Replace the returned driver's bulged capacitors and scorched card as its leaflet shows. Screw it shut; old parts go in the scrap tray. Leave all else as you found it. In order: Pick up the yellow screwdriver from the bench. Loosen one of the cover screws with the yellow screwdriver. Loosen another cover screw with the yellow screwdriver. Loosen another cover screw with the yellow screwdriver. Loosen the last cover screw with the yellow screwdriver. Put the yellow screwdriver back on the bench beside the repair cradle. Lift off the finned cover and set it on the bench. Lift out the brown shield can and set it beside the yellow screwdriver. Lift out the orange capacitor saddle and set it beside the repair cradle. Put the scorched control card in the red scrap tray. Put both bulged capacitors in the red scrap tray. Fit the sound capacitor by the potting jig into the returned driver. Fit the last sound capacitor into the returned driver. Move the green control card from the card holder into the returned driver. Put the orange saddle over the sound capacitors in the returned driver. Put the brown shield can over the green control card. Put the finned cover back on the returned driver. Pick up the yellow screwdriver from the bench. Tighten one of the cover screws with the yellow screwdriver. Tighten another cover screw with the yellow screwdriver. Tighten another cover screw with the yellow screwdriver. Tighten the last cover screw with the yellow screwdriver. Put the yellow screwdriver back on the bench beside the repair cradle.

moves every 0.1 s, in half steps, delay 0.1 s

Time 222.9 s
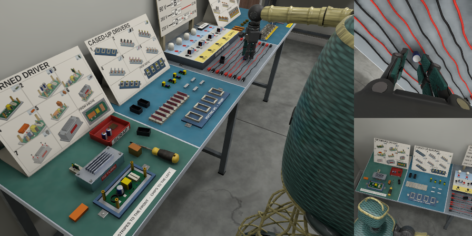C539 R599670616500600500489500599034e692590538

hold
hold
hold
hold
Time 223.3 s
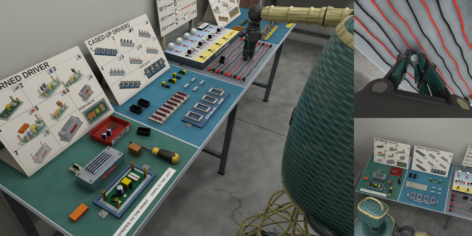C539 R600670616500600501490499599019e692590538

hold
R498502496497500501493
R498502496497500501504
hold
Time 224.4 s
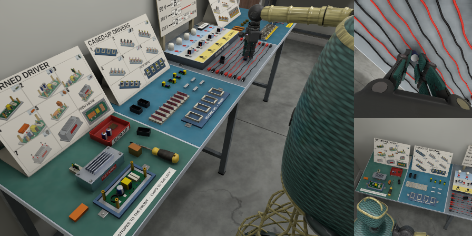C539 R599670616500600500490500599019e692590538

hold
hold
hold
R499460494500498500500
R494420487500494500500
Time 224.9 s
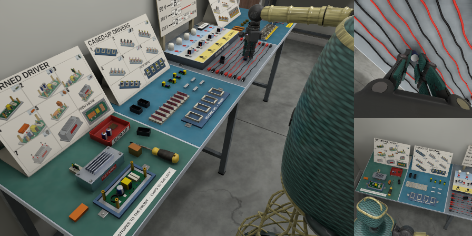C539 R599670616500600500490500599019e691590538

R475420454500480500500
R449448419499464497500
R433474395499454497500
R428490385498448499500
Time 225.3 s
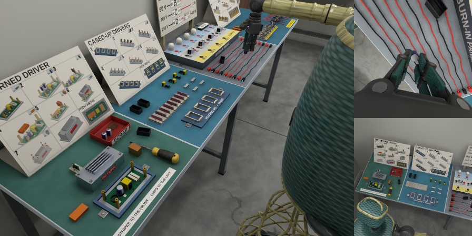C539 R595656608500600501476499597019e694591537

R429498383497446501500
R427500382497446501500
R428502385497446501500
R428502385498446499500
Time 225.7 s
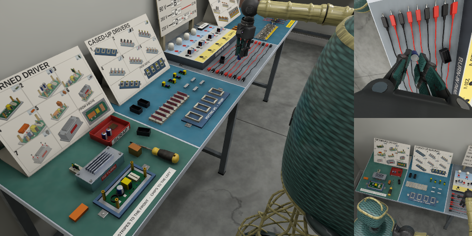C539 R581654584500600501441499581019e691590538

R428502385498446499500
R430502388497446501500
R431502391497446501500
R432502389497446501500
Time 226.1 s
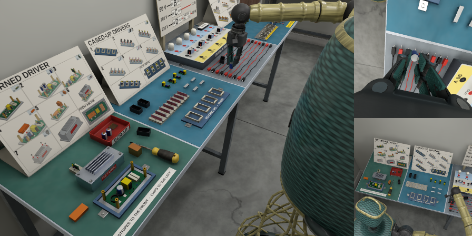C539 R566654560501600501415500552019e683584543

R431504391497446501500
R434506393497446501500
R438506395496446502500e424472521
R439506398496446502500e415468520
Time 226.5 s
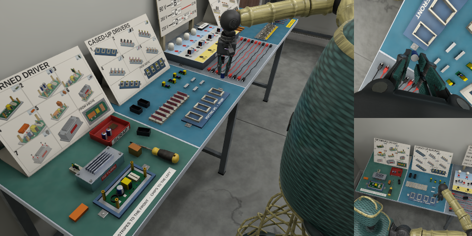C539 R550654535501600502401501515019e668575548

R438506395496446502500e401464519
R432500389497446501500e389460516
R431496384500446500500e378460511
R429498383500446500500e370462504
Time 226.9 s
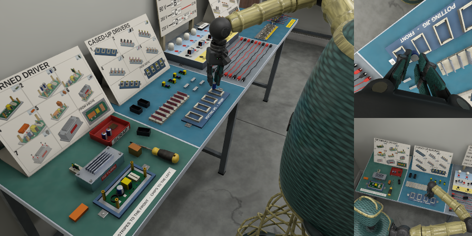C539 R537655513500600500403500475019e646567552

R431500384497446501500e368468496
R432498387497446501500e367472490
R437500390497448501500e365476482
R433500385499446502500e362474473
